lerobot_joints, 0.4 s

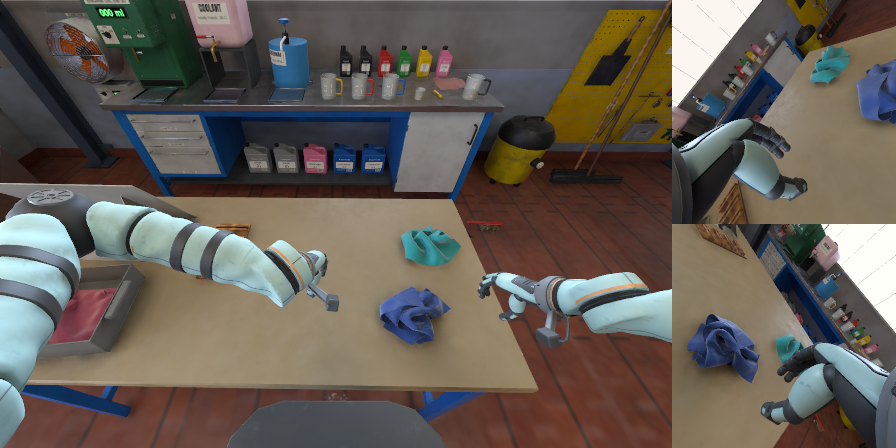R joints 49 103 -82 136 41 -33 70, 330 -327 1008, 0 0 -100, 94 35 0, 39, tips 12 14 104, 18 65 105, 3 65 105. L joints 75 43 -87 128 63 -95 123, 373 41 1022, 0 0 -100, -97 26 0, 39, tips 12 -13 105, 18 -65 105, 3 -65 105. Torso joints 372. Base. Head 0 45. Camera 85 -1 1504, 69 0 -72, 0 -100 0
{"right_j1.pos": 48.6, "right_j2.pos": 102.6, "right_j3.pos": -82.2, "right_j4.pos": 136.2, "right_j5.pos": 41.2, "right_j6.pos": -33.1, "right_j7.pos": 70.3, "right_grip.pos": 48, "right_thumb_x.pos": 12.3, "right_thumb_y.pos": 13.7, "right_thumb_z.pos": 104.3, "right_index_x.pos": 18.0, "right_index_y.pos": 64.7, "right_index_z.pos": 105.3, "right_middle_x.pos": 3.2, "right_middle_y.pos": 65.4, "right_middle_z.pos": 105.3, "left_j1.pos": 75.3, "left_j2.pos": 43.0, "left_j3.pos": -87.2, "left_j4.pos": 127.9, "left_j5.pos": 63.3, "left_j6.pos": -94.6, "left_j7.pos": 122.5, "left_grip.pos": 49, "left_thumb_x.pos": 12.3, "left_thumb_y.pos": -13.3, "left_thumb_z.pos": 104.6, "left_index_x.pos": 17.8, "left_index_y.pos": -65.1, "left_index_z.pos": 105.4, "left_middle_x.pos": 3.1, "left_middle_y.pos": -65.4, "left_middle_z.pos": 105.4, "t1.pos": 371.7, "forward.pos": 0.0, "left.pos": 0.0, "turn_left.pos": 0.0, "pan.pos": 0.1, "tilt.pos": 45.0}

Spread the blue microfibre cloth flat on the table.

{"right_j1.pos": 45.3, "right_j2.pos": 95.0, "right_j3.pos": -78.8, "right_j4.pos": 136.5, "right_j5.pos": 36.9, "right_j6.pos": -51.6, "right_j7.pos": 95.3, "right_grip.pos": 40, "right_thumb_x.pos": 12.8, "right_thumb_y.pos": 17.6, "right_thumb_z.pos": 104.3, "right_index_x.pos": 18.0, "right_index_y.pos": 60.5, "right_index_z.pos": 105.4, "right_middle_x.pos": 3.2, "right_middle_y.pos": 62.3, "right_middle_z.pos": 105.2, "left_j1.pos": 75.3, "left_j2.pos": 43.0, "left_j3.pos": -87.2, "left_j4.pos": 128.0, "left_j5.pos": 63.3, "left_j6.pos": -94.6, "left_j7.pos": 122.6, "left_grip.pos": 49, "left_thumb_x.pos": 12.4, "left_thumb_y.pos": -13.0, "left_thumb_z.pos": 104.6, "left_index_x.pos": 17.7, "left_index_y.pos": -64.5, "left_index_z.pos": 105.4, "left_middle_x.pos": 3.2, "left_middle_y.pos": -64.7, "left_middle_z.pos": 105.3, "t1.pos": 371.7, "forward.pos": 0.0, "left.pos": -0.2, "turn_left.pos": 0.0, "pan.pos": 0.1, "tilt.pos": 45.0}
